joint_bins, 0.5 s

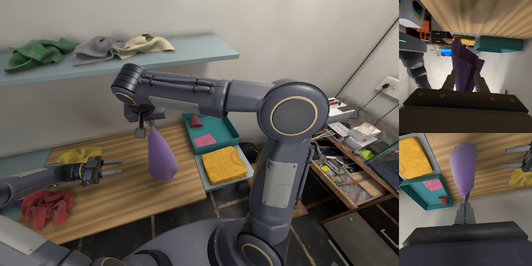R joints -33 29 20 81 -44 74 63, 475 39 1207, 44 0 -90, 7 100 3, 2. L joints 40 47 12 86 38 83 44, 467 231 992, 0 -97 -24, 100 0 0, 41. Torso joints 559. Base. Camera 50 -20 1572, 65 -19 -73, -28 -96 0

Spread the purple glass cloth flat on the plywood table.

155 113 149 151 130 88 71 0 128 128 128 128 128 128 128 95 128 128 128 128
